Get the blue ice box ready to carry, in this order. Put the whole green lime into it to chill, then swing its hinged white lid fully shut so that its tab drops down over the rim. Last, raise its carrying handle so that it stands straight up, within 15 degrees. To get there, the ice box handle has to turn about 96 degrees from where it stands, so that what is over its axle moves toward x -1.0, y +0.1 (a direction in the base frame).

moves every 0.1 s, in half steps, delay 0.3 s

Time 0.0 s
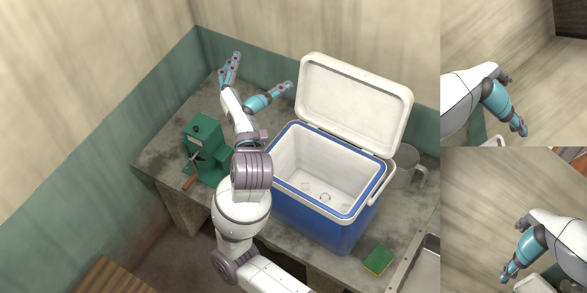C552 R632689390440495580580495560119t521486652i530630654m506630655e726769315 L490718463556499583581521445119t521513652i530370654m506370654e458838400

hold
L496516502499502501500t500497501i500503501m500504500
L490544502496504504500t500493501i500507501m500507500
L483576506493506507500t500490501i500510501m500510500
L479598508492508509500t500489500i500511500m500511500
L473610508490508510500t500490500i500510500m500511500
L475614506489510512500t500489500i500510500m500511500e536590462
L475612506489510512500t500494500i500510500m500511500e531584455
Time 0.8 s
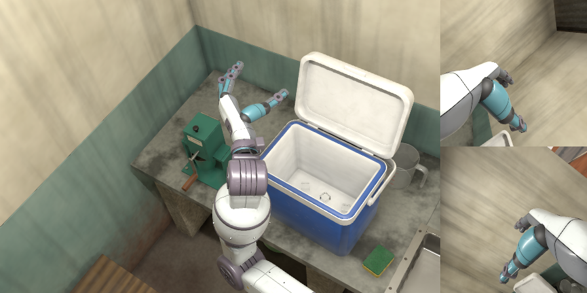C552 R632689390440496580580495560119t521486652i530630654m506630655e726769315 L488729464559503581578522442106t522505653i530380655m506378654e461846399

L475612506488510510500t500494500i500504500m500505500
L475614506488510510500t500495500i500504500m500504500
L476614508489510512500i500501500m500501500
L476614508489510512500t500488500i500507500m500504500
L475614506489510512500t500499500i500501500m500501500
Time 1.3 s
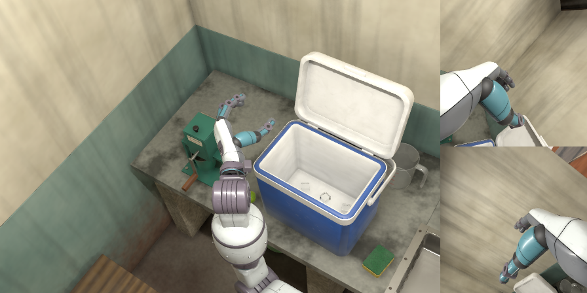C552 R632689390440496580580495560119t521486652i530630654m506630655e726769315 L482758465565516575571524434080t522493653i530393655m506393654e471869390

L473614508488510510500t500494500i500504500m500503500
L475612509490508510500t500504500i500498500m500499500
L476612508490508510500t500503500
L476614508489510512500
L473614508488510510500
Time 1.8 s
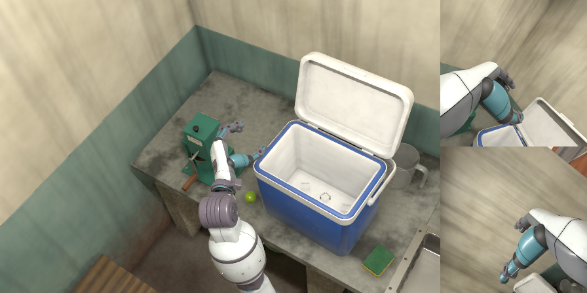C552 R632689390440496580580495560119t521486652i530630654m506630655e726769315 L476788467569529567563524426068t522485653i530397655m506396655e478885376

L473612511489510509500
L473614511490508510500e513528454
L473612513490508510500e512524459
L472612515490508510500e509518462
L472612515490508510500e505514463
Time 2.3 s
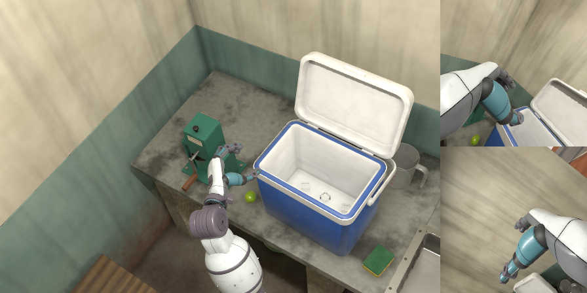C552 R632689390440496580580495560119t521486652i530630654m506630655e726769315 L470817468571540558554522419073t521489653i530395655m506395654e482895361

L472612515490508510500e503512467
L472612518490508510500e501510470
L471612519492508509500e498506476
L469612521492506509500e498504482
L471612522492506509500e495502487
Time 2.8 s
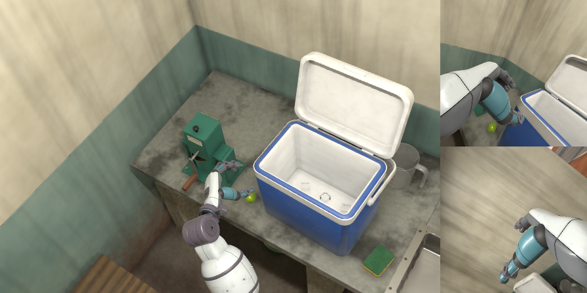C552 R632689390440496580580495560119t521486652i530630654m506630655e726769315 L463846472571550549546520413073t521489653i530395655m506395654e484900352

L469610523492506509500e494498492
L469610523492506509500e491496497
L469610523492506509500e492494503
L472600521492506509500e490494504
L476582519493504507500
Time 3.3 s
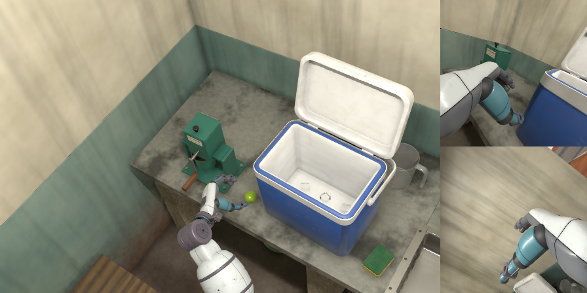C552 R632689390440496580580495560119t521486652i530630654m506630655e726769315 L455875477570558541538517409073t521489653i530395655m506395654e483900348

L483552512
L493524504
hold
hold
L501502501t500499500
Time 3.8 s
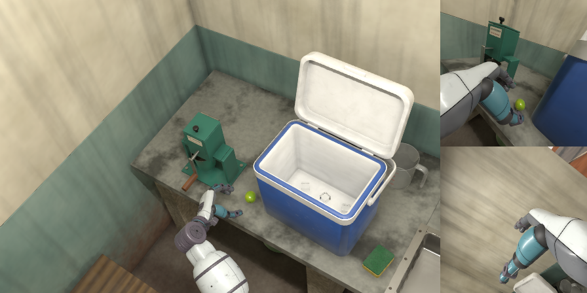C552 R632689390440496580580495560119t521486652i530630654m506630655e726769315 L449896481569564534534514407073t521489653i530395655m506395654e481899349

L510514510t500498500i500501500m500501500
L520528522501502501500t500494500i500503500m500502500
L531544535t500499500i500501500m500501500
L535552542t500499500m500501500
L535554542501500501500t500499500i500501500
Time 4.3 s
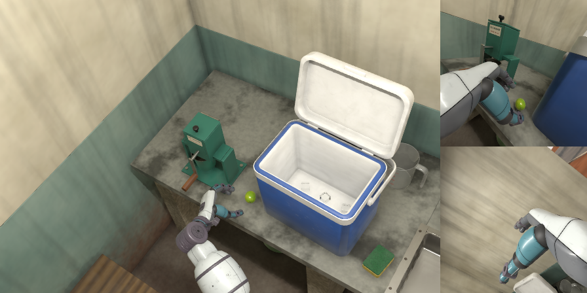C552 R632689390440496580580495560119t521486652i530630654m506630655e726769315 L450898482569564535534514407072t522488653i530396655m506395654e482899349

L531548537t500495500i500503500m500502500
L525540532t499500500i500500499m500501500
L521534528t500502500i500500499m500502500
L516528524t500503500i500499500m500501500
L513522518
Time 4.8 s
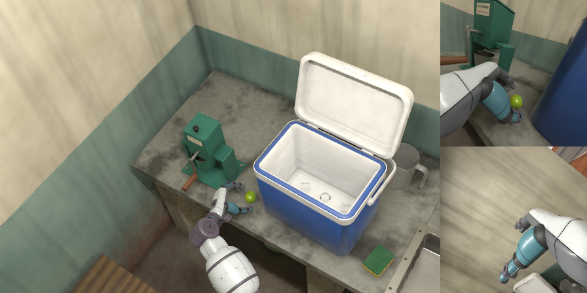C552 R632689390440496580580495560119t521486652i530630654m506630655e726769315 L459911492569564534532515407065t521483653i530399655m506397655e488900355

L507510510e510502510
Le509502505
hold
Lt500498500i500502500m500502500
Lt500495500i500505500m500505500
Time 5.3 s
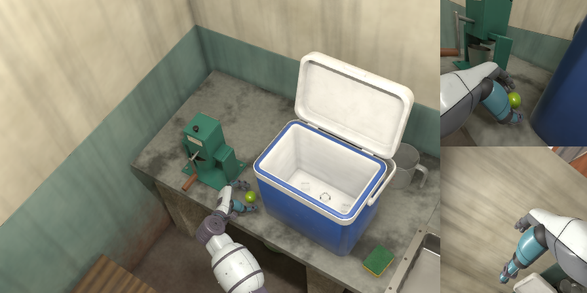C552 R632689390440496580580495560119t521486652i530630654m506630655e726769315 L462915496568564535533516407067t521486653i530398655m506398655e490900358

Lm500505500
Lt500496500i500505500m500505500
Lt500496500i500505500m500505500
Lt500496500i500505500m500505500
Lt500496500i500505500m500505500
Lt500496500i500505500m500505500
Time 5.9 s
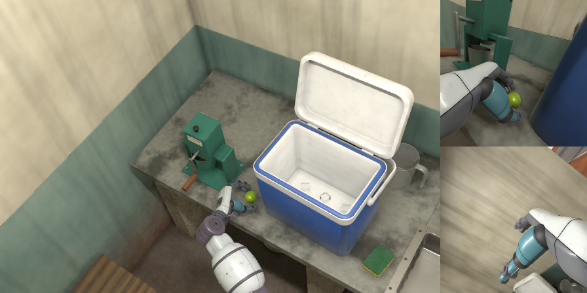C552 R632689390440496580580495560119t521486652i530630654m506630655e726769315 L462915496568564535533516407058t521481653i530403655m506403655e490900358

Lt500496500i500505500m500505500
Lt500496500i500505500m500505500
Lt500496500i500505500m500505500
Lt499500500i500502500m499500500
Lt500495499i500503499m500501499
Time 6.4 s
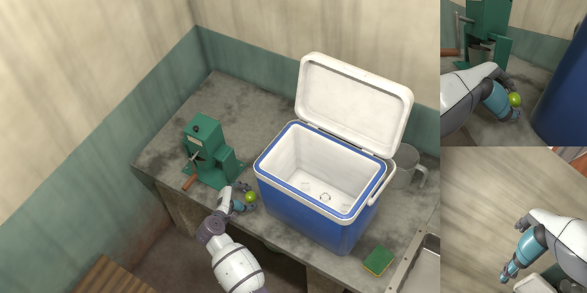C552 R632689390440496580580495560119t521486652i530630654m506630655e726769315 L462915496568564535533516407045t522476653i530411655m506411655e490900358

Lt500489498i500506499m500503499
Lt501487497i500507498
Lt501490498i500506499m500503499
Lt501490499i500507499m500505499
hold
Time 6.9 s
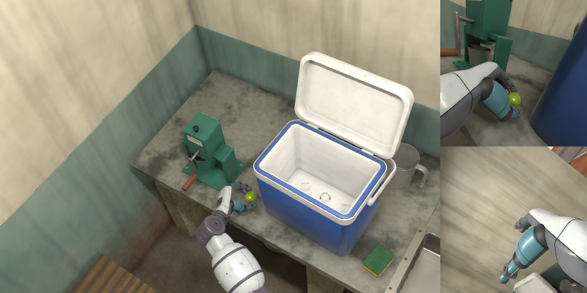C552 R632689390440496580580495560119t521486652i530630654m506630655e726769315 L462915496568564535533516407040t521474653i530414655m506413654e490900358

L500500500
L500498500
L500478500
L500454500
L499424501500502503500t501489498
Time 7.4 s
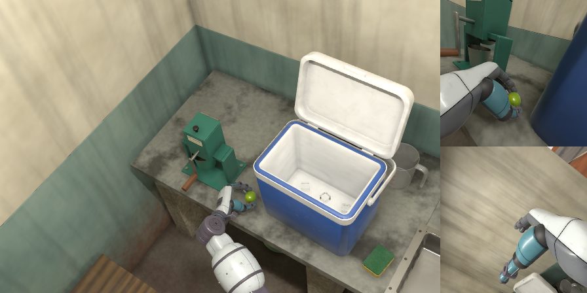C552 R632689390440496580580495560119t521486652i530630654m506630655e726769315 L462915496568564535533516407038t521473653i530414655m506414655e490900358

L497406500499506504500
L492390503497512509500t502487498i500508498e453466524
L490386504496518513500t502486497m500505498e440454534
L487382507495522517500i500509497
L486382506495524520500i500509498
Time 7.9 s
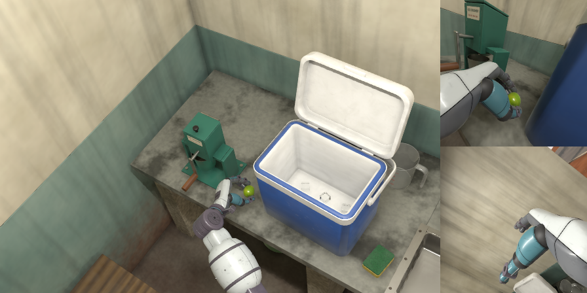C552 R632689390440495580580495560119t521486652i530630654m506630655e726769315 L462902496568565534531516406038t521473653i530414655m506414655e486898358

L485380505495524520500
L487380505496524518500
L489380506495524520500t501487498i499508498m500504499
L492382506495524520500t501489498i499507498m500503499
L499384501495526523500t501487498i499508498m500504499
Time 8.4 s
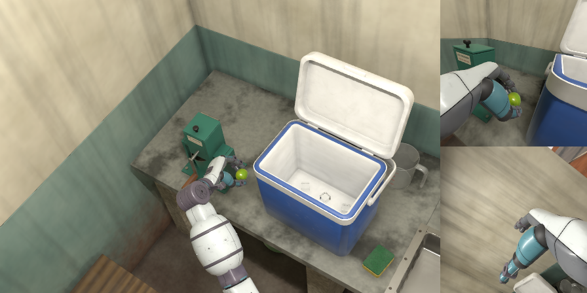C552 R632689390440495580580495560119t521486652i530630654m506630655e726769315 L458873497562576519512515402037t522472653i530415655m506415654e469883368

L511390497495528523500t501489498i500507498
L530402492494528524500i500507499m501503499
L546418489494528524500t501490498i500506499
L563440486494530524500
L577456482494530524500t501489498i500507498m500504499
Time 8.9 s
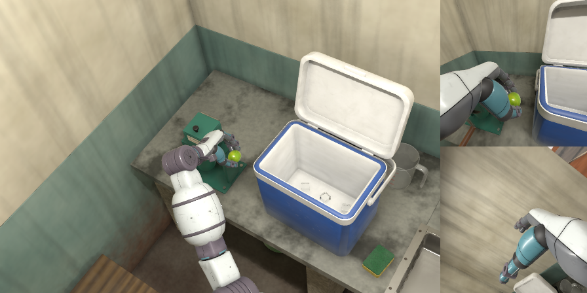C552 R632689390440495580580495560119t521486652i530630654m506630655e726769315 L457844497549587503487511401038t522473653i529415654m505414654e454860379

L591472476494530524500t501487498i500508498
L604482472494530524500t501486497i500509498m500505499
L612492469494528524500
L617496467494528524500
L619500467492530523500
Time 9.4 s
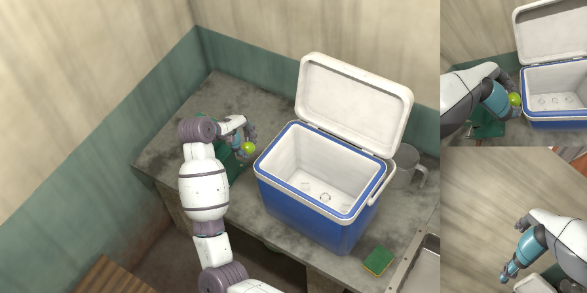C552 R632689390440496580580495560119t521486652i530630654m506630655e726769315 L472830492527596488461500408038t522473653i530415654m506414654e448844385

L621500469493530521500
L619500467493530521500
L617500467493528521500e497420530
L601502472496524518500e496414527
L583506477498520514500
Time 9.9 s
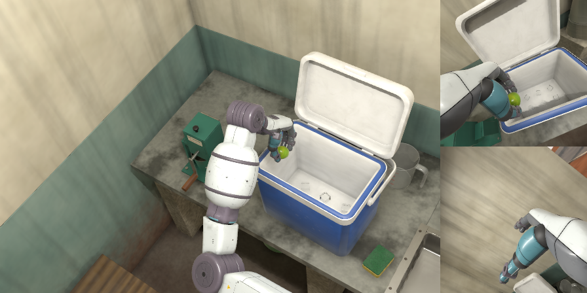C552 R632689390440496580580495560119t521486652i530630654m506630655e726769315 L500829483500598479440483421037t522472653i530414654m506414655e446833390

L572506480497518511500
L563512483497514509500
L553526484496512507500
L548540487497510506500e506364497
L544544489499510504500e521400509
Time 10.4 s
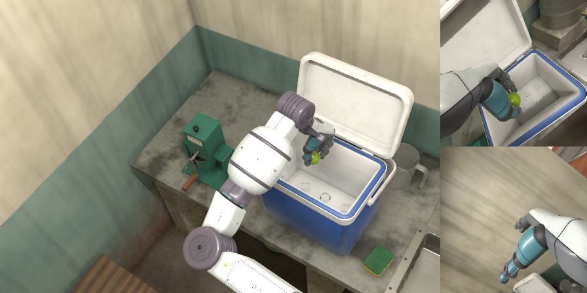C552 R632689390440496580580495560119t521486652i530630654m506630655e726769315 L523830476478595477430468436037t522472653i530414655m506414655e444807395

L531558494e513464507
L513560501501502499500e503508506
L501546501e496528502
hold
L501500501t501488498
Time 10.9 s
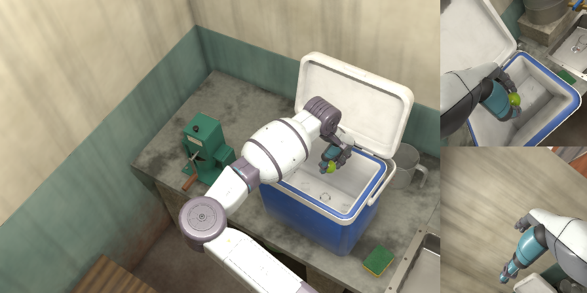C552 R632689390440495580580495560119t521486652i530630654m506630655e726769315 L533839473469592477427461443037t522472653i530414655m506414655e446775396

Lt501491499i499507499m500504499
hold
L500506500
L500528500t501490498m500503499
L500556500
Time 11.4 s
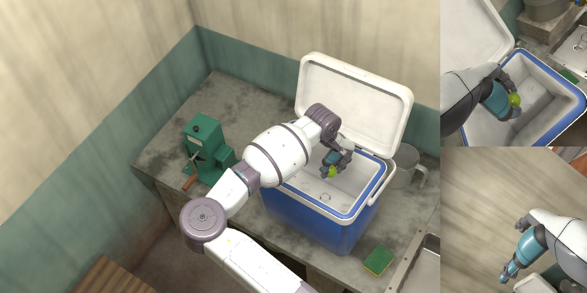C552 R632689390440495580580495560119t521486652i530630654m506630655e726769315 L533844473469593478427462443038t522472653i530415655m506414655e446778396

L500586500
L501606501
L500616503t501489498i500507498
L500616503t501487498i500508498m501504499
L501612501t501486497i500509497m501505498
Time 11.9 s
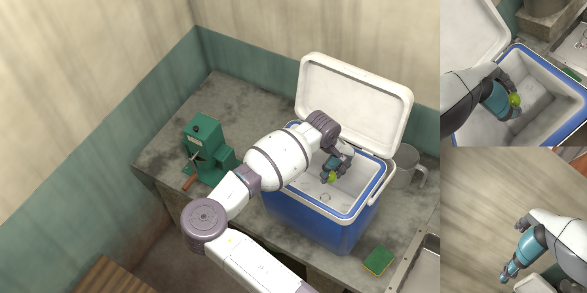C552 R632689390440496580580495560119t521486652i530630654m506630655e726769315 L533855473469593478427462443038t522473653i529415655m505414655e446781397

L503608500i500509498
L501602501
L501598501500500497500
L501584501
L500570500
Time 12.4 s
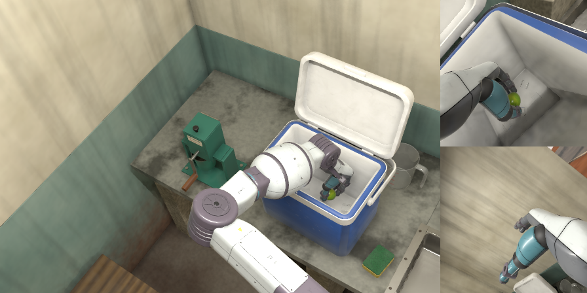C552 R632689390440496580580495560119t521486652i530630654m506630655e726769315 L534883473469592477427461443037t522473653i530415654m506415654e452779403

L500550500
L501534499
L503522500
L500516500t501490498i500507498m500503499
L499510501t500497500i500502500m500501500
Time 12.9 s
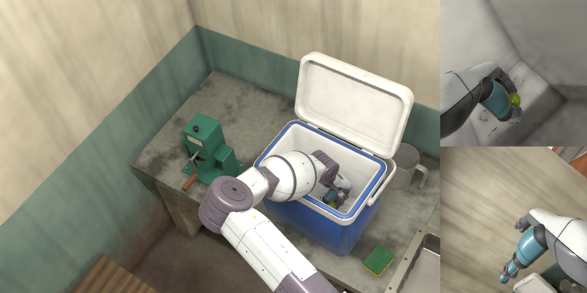C552 R632689390440496580580495560119t521486652i530630654m506630655e726769315 L533903473469592477427462443037t522472653i530415655m506414654e460778410

Lt500501500i500499500m500499500
hold
Li500499500m500499500
Lt500500499i500499500m500499500
Lt500502500i500497500m500497500
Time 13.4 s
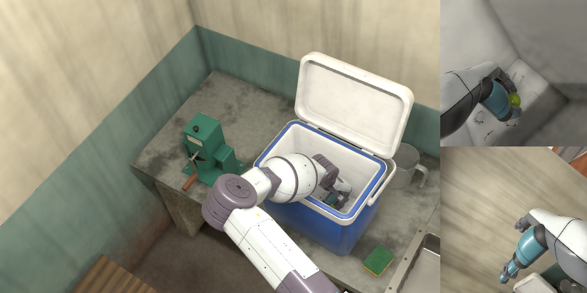C552 R632689390440496580580495560119t521486652i530630654m506630655e726769315 L533907473470593477427462443041t522474653i530413655m506413655e462779412

Lt500507500i500492500m500492500
Li500491500m500492500
Lt500504500i500494500
Lt500501500m500498500
Lt500499500
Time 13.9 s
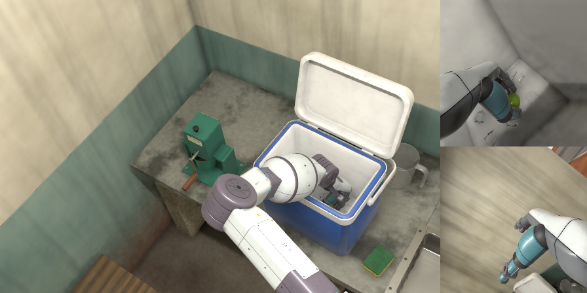C552 R632689390440496580580495560119t521486652i530630654m506630655e726769315 L533907473470593477427462443050t522478653i530408655m506407655e462779412

hold
hold
L500486500
L500468500
L500442500
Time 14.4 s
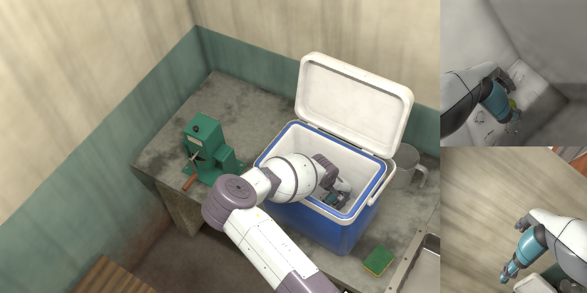C552 R632689390440496580580495560119t521486652i530630654m506630655e726769315 L534907473470593477427462443055t522480653i530405655m506404655e462779412

L500420500
L500400500i500501500
L499390499e461504463
L499384499
L499382501
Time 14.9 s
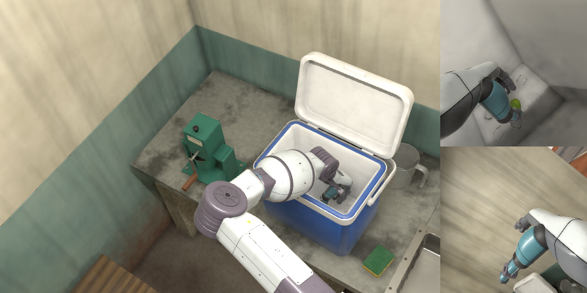C552 R632689390440495580580495560119t521486652i530630654m506630655e726769315 L534894473470593478427463443056t522480653i530404655m506404655e456779407

L499384501499500501500
L500384503t500502500i500498500m500499500
L503386508500500497500t500505500i500494500m500495500
L503386517498498493500t500509500i500491500m500492500
L506388525497498489500t500511500i500489500m500490500
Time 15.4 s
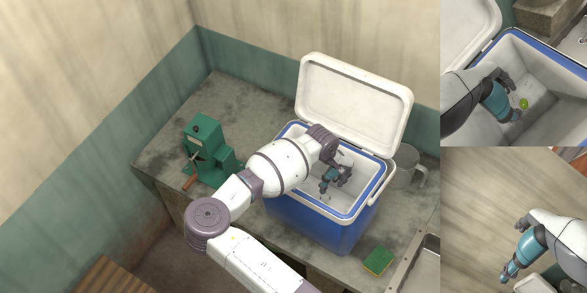C552 R632689390440495580580495560119t521486652i530630654m506630655e726769315 L534865474471593478426464443055t522480653i530405655m506404655e447783399

L509388531497498486500t500511500i500489500m500489500
L511392535498498482500t500509500i500491500m500491500
L512392539498498479500
L512392542498498479500
L512394542498498479500
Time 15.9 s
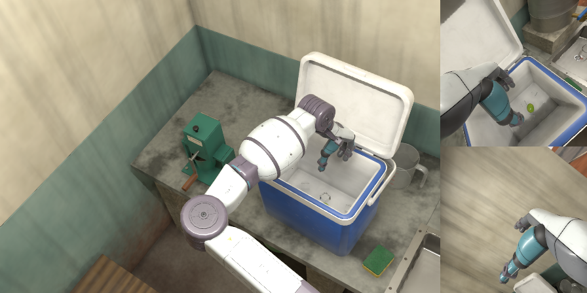C552 R632689390440495580580495560119t521486652i530630654m506630655e726769315 L536837479480595477424470442081t521493653i530391655m506391655e447777397

L514396541498496479500
L514396541498496479500
L512394539498498479500
L511396541498498479500
L514398543498498479500
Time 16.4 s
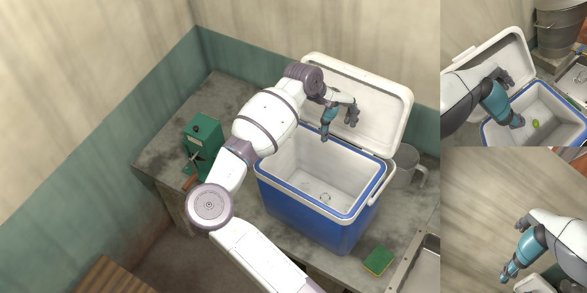C552 R632689390440495580580495560119t521486652i530630654m506630655e726769315 L541807490500597475421485441089t521496653i530387655m506388655e453763400

L517402546499496477500
L527412556499496475500
L537432568498496473500
L550472581498496476500
L557508585498496479500
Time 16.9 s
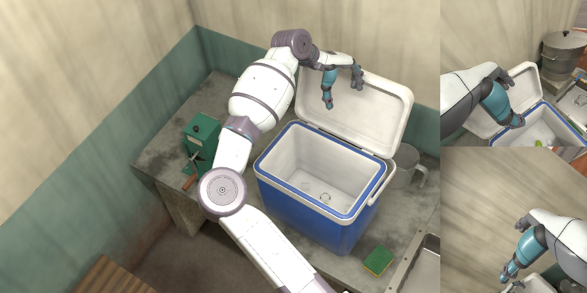C552 R632689390440496580580495560119t521486652i530630654m506630655e726769315 L545783500518595474420498440089t521496653i530387655m506388655e461755403

L554530576500498483500e564522552
L543530560500498486500e546536544
L522520532e522530526
L504508510
hold
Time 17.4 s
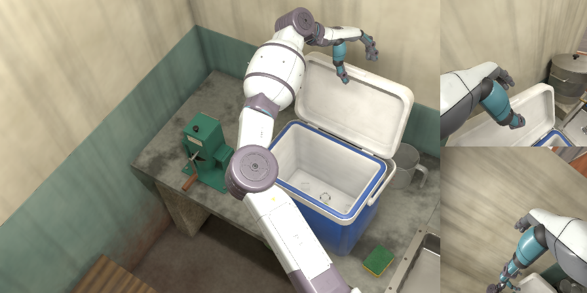C552 R632689390440496580580495560119t521486652i530630654m506630655e726769315 L559779521536589473423513438089t521496653i530387655m506387655e481754417

hold
hold
L500504503
L499504504
hold
